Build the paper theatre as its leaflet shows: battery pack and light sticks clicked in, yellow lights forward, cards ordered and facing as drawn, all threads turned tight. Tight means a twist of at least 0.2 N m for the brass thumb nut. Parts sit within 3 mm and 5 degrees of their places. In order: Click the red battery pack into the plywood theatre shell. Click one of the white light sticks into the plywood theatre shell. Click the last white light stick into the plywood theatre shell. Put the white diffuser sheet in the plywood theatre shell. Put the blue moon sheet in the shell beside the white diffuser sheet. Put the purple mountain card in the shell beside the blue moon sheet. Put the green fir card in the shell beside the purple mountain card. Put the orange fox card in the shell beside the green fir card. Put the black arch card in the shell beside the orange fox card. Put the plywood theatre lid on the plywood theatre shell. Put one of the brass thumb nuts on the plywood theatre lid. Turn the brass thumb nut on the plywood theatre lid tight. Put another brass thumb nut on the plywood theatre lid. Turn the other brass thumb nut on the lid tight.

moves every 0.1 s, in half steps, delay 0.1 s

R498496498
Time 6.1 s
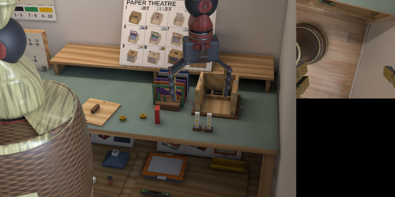C531 R528647494501600500600499501132e455502486

B501496500
B503486500
B505473500
R506502501 B506463500
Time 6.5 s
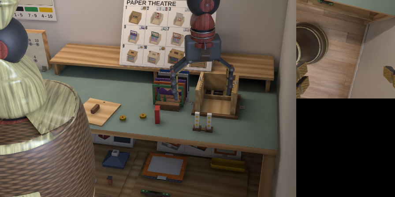C531 R531647494501600500600499501132e458502486

B507458500
B508458500
B507462500
B505471500
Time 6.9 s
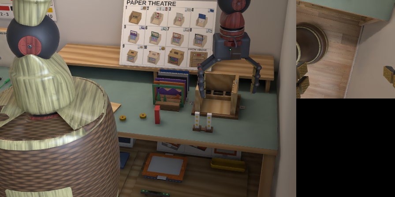C531 R551648498500600500600500501132e475503490

B503484500
hold
hold
hold
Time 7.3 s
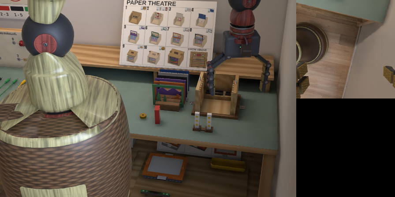C531 R556647499501600500600499501132e481502491

hold
hold
hold
hold
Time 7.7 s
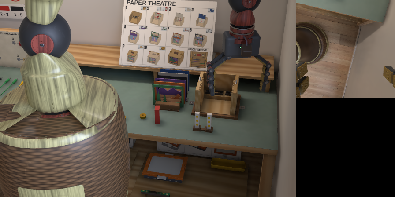C531 R556648499500600500600500501132e483503491

hold
R489502507500496500460
R484510517500490500460
R471522535500480500460
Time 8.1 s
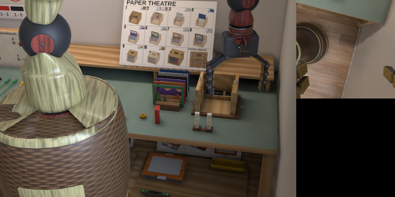C531 R554648500500600500600500504132e482502492

R457532552500470500500
R445542569500462500500
R436546578502456500460
R432550582502454500460
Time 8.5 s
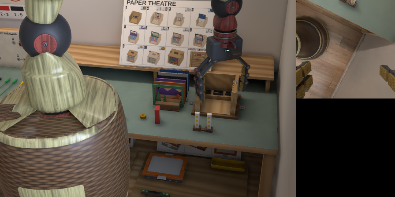C531 R545656513501600499596500528118e482504497

R434550582502454500460
R434550582502454500460
R434550582502454500460
R432552582502454500466
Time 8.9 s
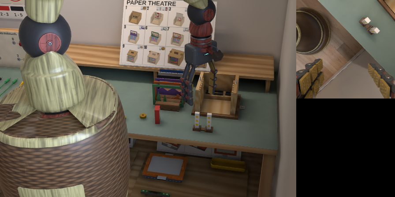C531 R531668532501600499581500559082e482508508

R434550582502454500500
R434550582502452500500
R436550584502452500500
R432552582502454502500
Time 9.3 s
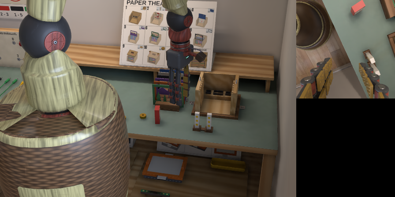C531 R516680550501600498555501584052e481514523

R436550582502454502500
R440546577502458502500
R445542567504462500500
R457538552504470500500
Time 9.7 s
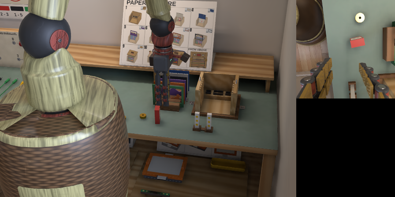C531 R503691568501600498525502597052e478523539

R468534537502478500500
R484526519502488502500
R493518505
R498508500
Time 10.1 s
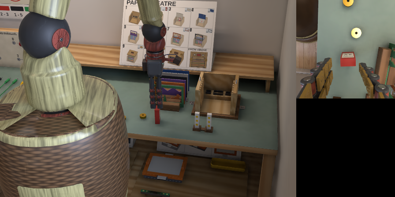C531 R497698575501600498511502599052e476530548

hold
hold
hold
hold
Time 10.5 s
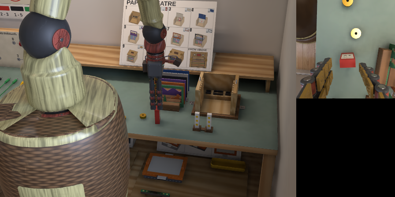C531 R497700575500600499511501599052e476531548

R498496498
R498494496
hold
hold
hold
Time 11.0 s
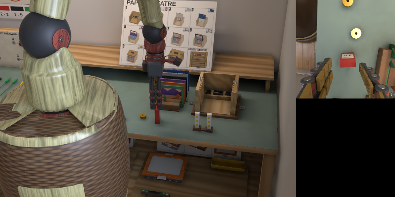C531 R497699575500600499511501599052e476531548

R496504502502500498500
R495514506502498498500
R496524504
R498530502
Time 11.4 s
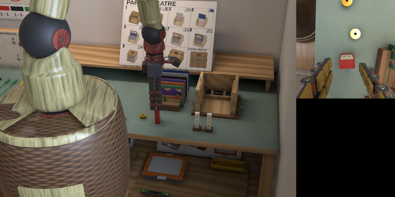C531 R497700575501600500511500599052e476532549

R498526500502500500500
R498514498
R498504498
R498498498
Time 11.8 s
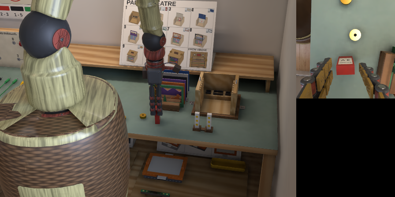C531 R497707576501600500511500599052e478537551

hold
hold
R500496500500500500460
R500496498500500500460
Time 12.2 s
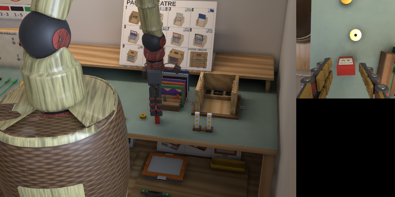C531 R496707576501600501511499599052e478537551

R498496498500500498460
hold
hold
R498498498500500500460
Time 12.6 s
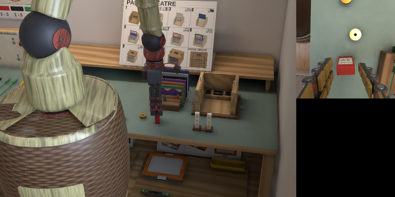C531 R497707576501600500511499599050e478537552

R498498498500500500461
hold
hold
hold
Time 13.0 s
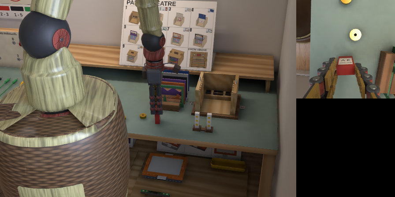C531 R497707576502600500510499599033e478537552

R498496498
R498486498
R498470498
R500442498
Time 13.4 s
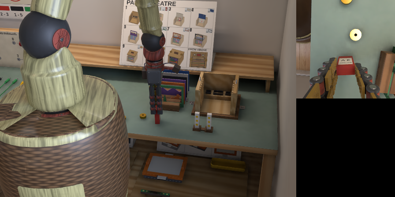C531 R496706576502600500510499599033e477536551

R502418500500502500500
R513400507500512502500
R529394515500524502500
R555406531500542500500
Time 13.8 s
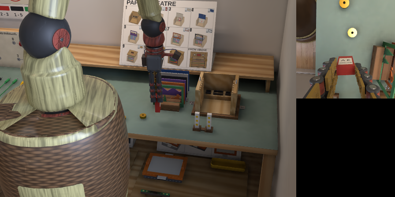C531 R498690577502600501514499599033e473524544

R580428544500560500500
R597454553498572500500
R603474556500578500500
R603482556500580498500
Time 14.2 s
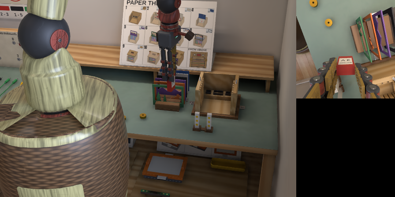C531 R514675586501600500553499585033e475518541

R603480554500580498500
R601478554502580498500
R601484556502580496500
R601498556500580496500
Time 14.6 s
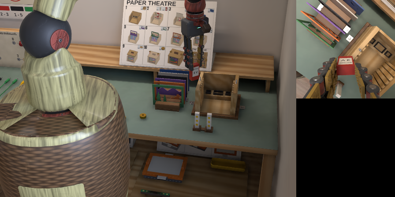C531 R537671598500600499592500539033e485527545

R597516553502576498500
R576544541502558498500
R552566527502540496500
R523570512502522496500
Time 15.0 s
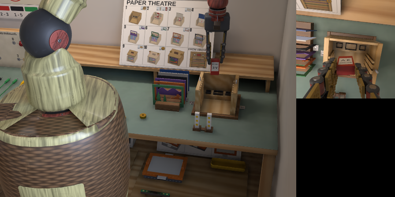C531 R557676610500600499599500486033e497542552

R506558503502510496500
R498538498502502498500
R496522498
hold
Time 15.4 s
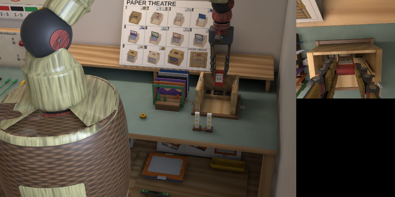C531 R561689612501600499597499475033e501553555

R496500498
hold
hold
R498496498
R498498498
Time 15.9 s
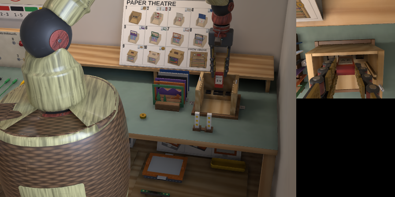C531 R561691612501600500597499476033e501554555

R498508498
R496518500498500500500
R496526500498500502500
R498524500
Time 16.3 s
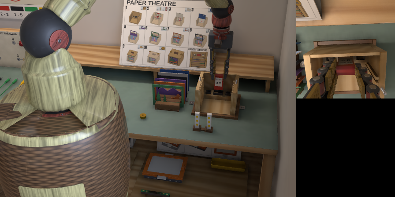C531 R561693612501600499597499476033e501557556

R498518498
R498512496
R498512498
R498518498
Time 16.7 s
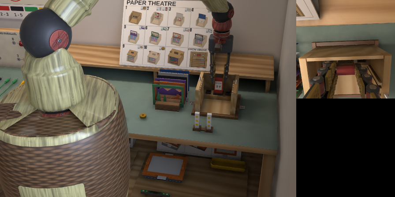C531 R561698612500600499597500476033e502560557

R498522498
R498522498
R498516498
hold
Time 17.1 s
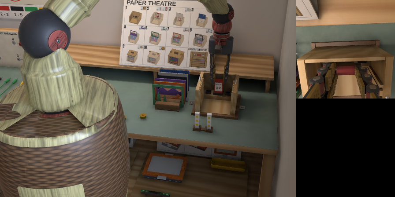C531 R561699612500600498597500476033e503563557

R496510498
R496504498
R496500498
R498498498
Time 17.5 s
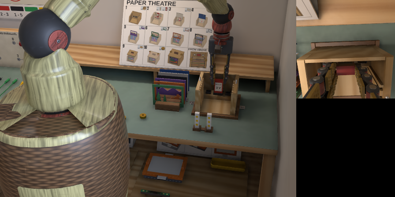C531 R561699612500600498597500476033e503563557

hold
hold
R496494498
hold
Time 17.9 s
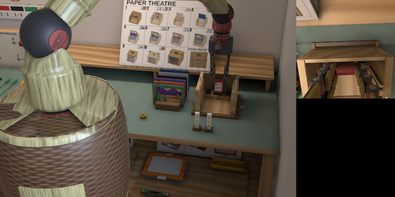C531 R561699612500600498597500476033e503562557

R498494498500500500500
hold
R498494498500500500511
hold
hold
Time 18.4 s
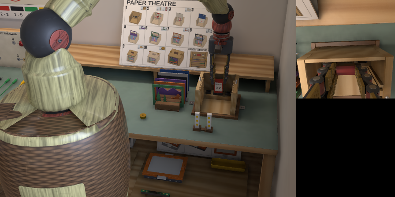C531 R561699612500600498597500476033e503562557

hold
hold
hold
R496494498
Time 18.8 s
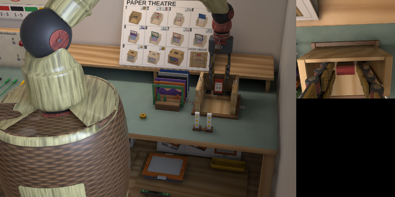C531 R561699612500600498597500476044e503561557

R498484498
R498466496500502498500
R495440489500506498500
R490426475500518500500
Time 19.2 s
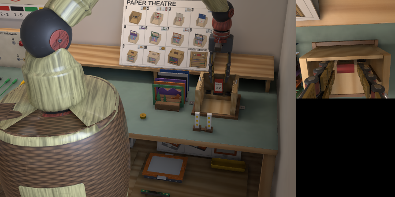C531 R561696612500600498597499475044e502559556

R483428448500542500500
R475448421500562500500
R471480407500574500500
R469508405500578500500
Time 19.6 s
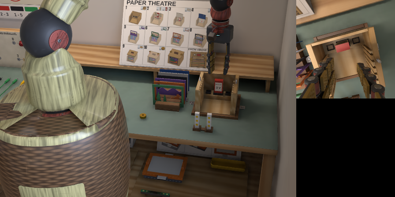C531 R558683602501600499586499449044e498543549

R469524405500578500500
R469526405500578500500
R467526404498580500500
R469524407500576500500
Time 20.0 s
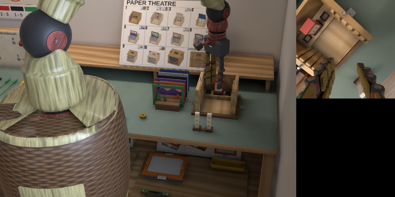C531 R553686584501600500549500413044e498536540

R470524413500570500500
R475522425500560500500
R481524444500546500500
R485524462500532500500
